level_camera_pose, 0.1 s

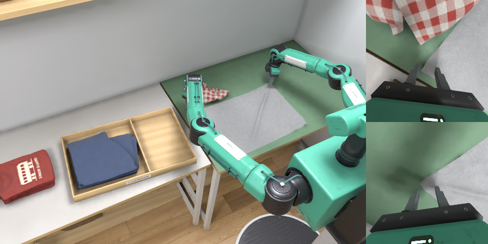R 549 1345 1467, -1 100 0, 1 0 -100, 42. L 86 1351 1230, 1 100 0, 79 -1 -61, 42. Base. Camera 2166, 2 76 64, 100 -3 0
R637836617499600500501500400042 L521838557501600500579499439042 B500500500

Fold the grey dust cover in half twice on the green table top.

R637837616499600500515500401042 L523839558501600500570499428042
